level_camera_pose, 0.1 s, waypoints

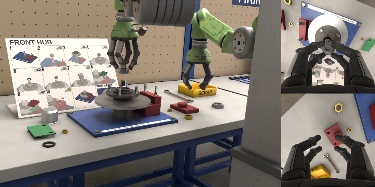R 233 254 1217, 0 100 0, -100 0 -5, 37, tips 18 -26 147, 18 26 147, -18 26 147, -18 -26 147. L -52 166 1078, 0 100 0, -67 0 -75, 16, tips 19 15 145, 18 -17 146, -18 -15 146, -18 16 146. Base. Camera 364, 1 24 97, 100 -5 0
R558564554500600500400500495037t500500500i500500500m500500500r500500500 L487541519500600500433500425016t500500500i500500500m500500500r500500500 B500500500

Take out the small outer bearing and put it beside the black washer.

R558564554500600500400500494037t500499500 L486539519500600501433500425002t500490496i500517493m500517493r500483492
